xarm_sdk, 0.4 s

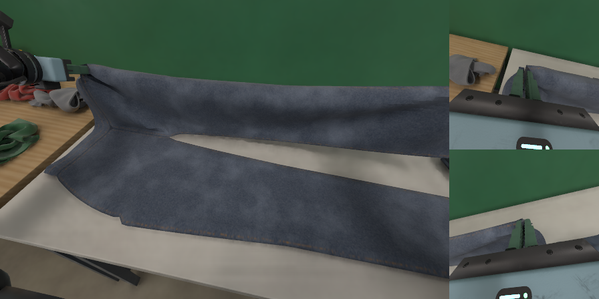R 650 -445 1048, 92 0 -39, 0 -100 0, 5. L 655 493 1022, 92 -1 -39, -2 -100 -1, 7. Base. Head 10 45. Camera 222 14 1223, 70 12 -71, 17 -98 0
right.set_servo_cartesian([649.6, -445.4, 1048.4, -179.3, -67.0, -0.6])
right.set_gripper_position(41)
left.set_servo_cartesian([655.4, 492.8, 1022.1, -178.6, -67.2, -2.3])
left.set_gripper_position(54)
base.move(0.0, 0.0, 0.0)
head.move(10.0, 45.1)

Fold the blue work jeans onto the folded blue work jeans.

right.set_servo_cartesian([673.7, -447.0, 1049.1, -179.8, -67.1, -0.4])
right.set_gripper_position(52)
left.set_servo_cartesian([680.1, 493.9, 1022.7, -178.2, -67.3, -2.2])
left.set_gripper_position(52)
base.move(-22.9, 0.0, 0.0)
head.move(9.9, 45.1)
